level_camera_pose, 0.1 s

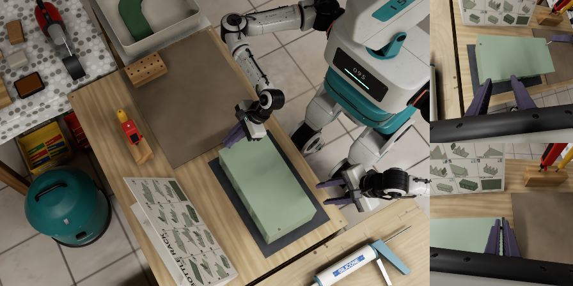R -25 1445 615, -53 83 -17, -32 -1 95, 6. L 272 1383 411, -56 82 14, -40 -41 82, 44. Base. Camera 1628, -4 92 39, 100 5 0
R494861404447583483468499595006 L568846353444582514460459582044 B500500500

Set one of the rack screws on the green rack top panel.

R494864404447583482468499595000
